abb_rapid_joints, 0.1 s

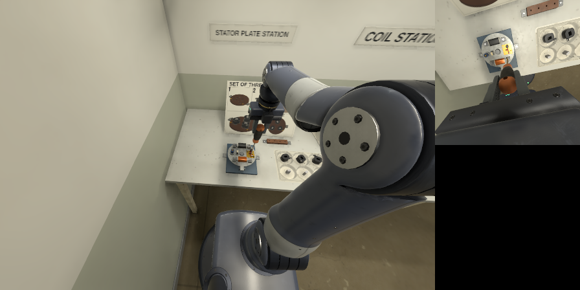R joints -5 13 90 0 77 0, 434 33 1101, 0 0 -100, 8 -100 0, 31. Torso joints 513. Base. Head 6 53. Camera 15 161 1531, 60 6 -79, 10 -100 0
MoveAbsJ [-4.7,13.4,89.6,0.3,77.2,0.0], vmax, fine, tool0;
g_MoveTo 31.0;
Set_torso [512.9];
Set_base [0.0,0.0,0.0];
Set_head [5.6,52.6];

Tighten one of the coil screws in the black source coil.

MoveAbsJ [-4.6,15.5,87.2,0.2,77.6,-28.1], vmax, fine, tool0;
g_MoveTo 0.0;
Set_base [0.0,0.2,0.0];
Set_head [5.5,52.6];
